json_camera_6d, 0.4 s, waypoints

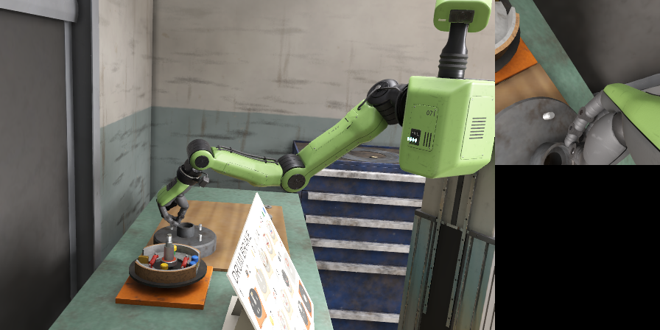R -206 162 1350, 12 84 53, -98 19 -8, 0, tips 16 42 119, 24 48 122, 5 42 120, -10 43 56. Base. Camera 1380, 6 -97 -22
{"arm": {"position": [-0.206, 0.162, 1.350], "rotation": [0.169, 0.510, -0.844, -0.979, 0.188, -0.082], "gripper": 0.000, "thumb": [0.016, 0.042, 0.119], "index": [0.024, 0.048, 0.122], "middle": [0.005, 0.042, 0.120], "ring": [-0.010, 0.043, 0.056]}, "base": [0.000, 0.000, 0.000]}

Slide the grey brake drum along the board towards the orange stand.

{"arm": {"position": [-0.206, 0.163, 1.351], "rotation": [0.169, 0.510, -0.844, -0.979, 0.188, -0.082], "gripper": 0.000, "thumb": [0.015, 0.032, 0.122], "index": [0.023, 0.048, 0.124], "middle": [0.005, 0.046, 0.123], "ring": [-0.010, 0.044, 0.053]}, "base": [0.000, 0.000, 0.000]}
